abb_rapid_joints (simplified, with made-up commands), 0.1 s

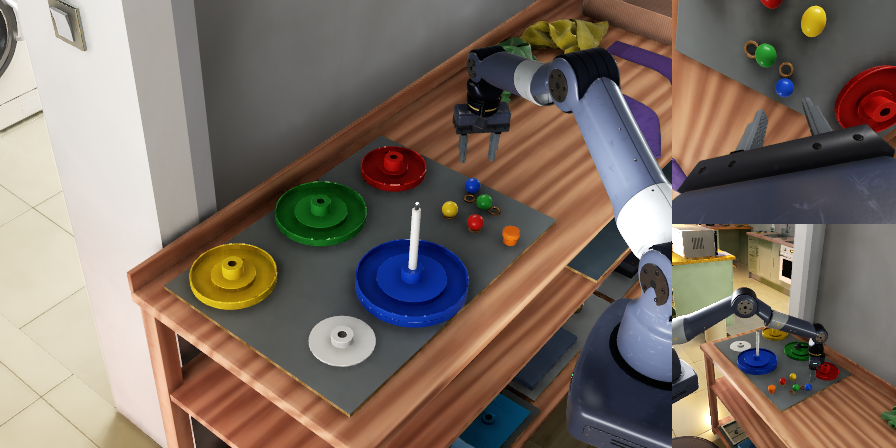R joints 42 71 38 0 70 15, 537 -432 101, 0 0 -100, 84 54 0, 52. Torso joints 524. Base. Camera 63 1135 1280, 35 -67 -65, -89 -46 0
MoveAbsJ [42.1,71.0,38.5,0.0,70.2,15.2], v10, fine, tool0;
g_MoveTo 52.1;
Set_torso [523.6];
Set_base [0.0,0.0,0.0];

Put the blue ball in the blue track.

MoveAbsJ [42.1,71.0,38.6,-0.4,70.1,15.2], v20, fine, tool0;
g_MoveTo 49.2;
Set_base [0.1,-0.1,0.0];
